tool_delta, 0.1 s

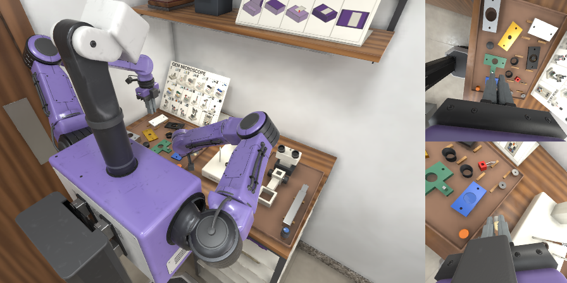R -86 729 800, 12 79 60, 92 -32 22, 12. L -280 590 928, 0 100 0, 53 0 85, 8. Base. Camera 812, 0 64 77, 100 0 0

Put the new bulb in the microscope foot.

R471514485503482454496 L500500500500500500501 B500500500
